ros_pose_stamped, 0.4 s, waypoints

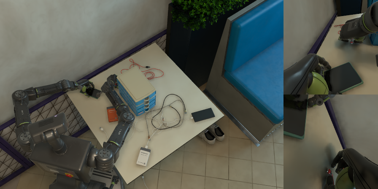R 697 -60 0, 36 -44 -82, 78 62 1, 11, tips 16 29 106, 18 66 107, 6 43 74, -10 40 67, -21 39 59. L 585 105 14, -5 -41 -91, -99 16 -2, 47, tips 18 -3 125, 15 -85 126, 6 -45 63, -10 -43 56, -22 -42 51. Base. Camera -366 -558 1812, 48 14 -86, 25 -97 -2
right_pose: {position: {x: 0.6968, y: -0.0600, z: -0.0005}, orientation: {x: 0.416, y: 0.860, z: -0.124, w: 0.270}}
right_gripper: {position: 0.0108}
right_thumb: {thumb_x: 0.0162, thumb_y: 0.0286, thumb_z: 0.1063}
right_index: {index_x: 0.0176, index_y: 0.0656, index_z: 0.1072}
right_middle: {middle_x: 0.0064, middle_y: 0.0433, middle_z: 0.0743}
right_ring: {ring_x: -0.0099, ring_y: 0.0400, ring_z: 0.0665}
right_little: {little_x: -0.0215, little_y: 0.0388, little_z: 0.0591}
left_pose: {position: {x: 0.5855, y: 0.1053, z: 0.0143}, orientation: {x: 0.632, y: -0.745, z: 0.145, w: 0.157}}
left_gripper: {position: 0.0470}
left_thumb: {thumb_x: 0.0177, thumb_y: -0.0033, thumb_z: 0.1245}
left_index: {index_x: 0.0153, index_y: -0.0853, index_z: 0.1255}
left_middle: {middle_x: 0.0063, middle_y: -0.0454, middle_z: 0.0626}
left_ring: {ring_x: -0.0101, ring_y: -0.0429, ring_z: 0.0557}
left_little: {little_x: -0.0220, little_y: -0.0416, little_z: 0.0507}
base: {forward: 0.0000, left: 0.0000, turn_left: 0.000}

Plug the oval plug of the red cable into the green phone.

right_pose: {position: {x: 0.6957, y: -0.0602, z: -0.0047}, orientation: {x: 0.416, y: 0.860, z: -0.126, w: 0.269}}
right_gripper: {position: 0.0054}
right_thumb: {thumb_x: 0.0181, thumb_y: 0.0323, thumb_z: 0.1067}
right_index: {index_x: 0.0176, index_y: 0.0615, index_z: 0.1082}
right_middle: {middle_x: 0.0064, middle_y: 0.0434, middle_z: 0.0744}
right_ring: {ring_x: -0.0100, ring_y: 0.0401, ring_z: 0.0667}
right_little: {little_x: -0.0213, little_y: 0.0388, little_z: 0.0591}
left_pose: {position: {x: 0.5853, y: 0.1064, z: 0.0110}, orientation: {x: 0.631, y: -0.747, z: 0.145, w: 0.154}}
left_gripper: {position: 0.0320}
left_thumb: {thumb_x: 0.0133, thumb_y: -0.0148, thumb_z: 0.1246}
left_index: {index_x: 0.0161, index_y: -0.0728, index_z: 0.1251}
left_middle: {middle_x: 0.0063, middle_y: -0.0447, middle_z: 0.0632}
left_ring: {ring_x: -0.0103, ring_y: -0.0431, ring_z: 0.0556}
left_little: {little_x: -0.0216, little_y: -0.0416, little_z: 0.0507}
